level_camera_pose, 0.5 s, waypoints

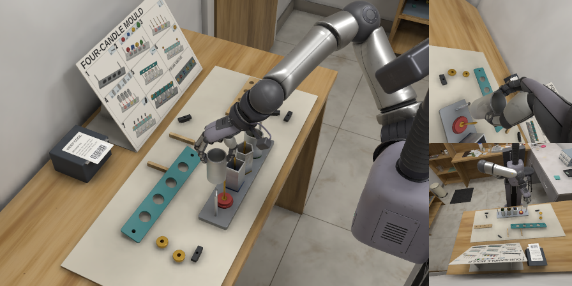R 7 852 771, -1 100 0, -100 -1 5, 40, tips 12 14 104, 20 67 105, 5 67 105, -8 36 47. Base. Camera 1063, 0 72 69, 100 0 0
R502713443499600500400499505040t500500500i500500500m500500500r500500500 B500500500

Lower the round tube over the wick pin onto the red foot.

R507714448500600500400500509025t501514498i499494500m500493499
